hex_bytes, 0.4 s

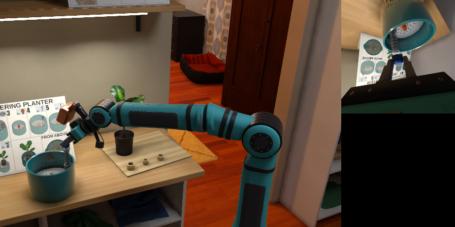R -370 719 1243, -71 67 22, -30 0 -96, 28. Camera 1779, 2 42 91, 100 -4 0

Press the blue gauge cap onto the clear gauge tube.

80A7E77FC801800800D56
